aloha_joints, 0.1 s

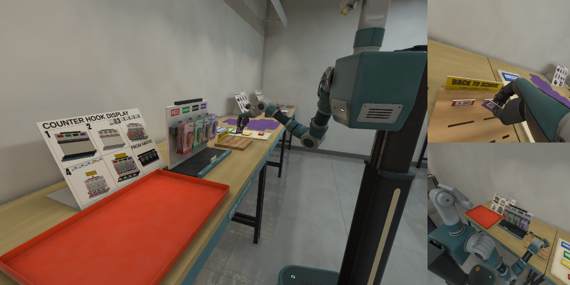R joints -1 29 36 107 17 -70 24, 458 -545 106, 27 -5 -96, 66 -72 23, 0, tips 15 39 124, 24 53 125, 7 53 125, -10 42 56, -22 42 51. Torso joints 713. Base. Camera 394 792 400, 17 -94 -28, -98 -18 2
[-0.024, 0.507, 0.634, 1.861, 0.300, -1.230, 0.419, 0.00, 0.015, 0.039, 0.124, 0.024, 0.053, 0.125, 0.007, 0.053, 0.125, -0.010, 0.042, 0.056, -0.022, 0.042, 0.051, 0.713, 0.000, 0.000, 0.000]

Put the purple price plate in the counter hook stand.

[0.035, 0.560, 0.500, 1.909, 0.258, -1.445, 0.430, 0.00, 0.016, 0.050, 0.119, 0.023, 0.047, 0.123, 0.006, 0.047, 0.122, -0.010, 0.042, 0.056, -0.022, 0.042, 0.051, 0.713, 0.000, 0.000, 0.000]
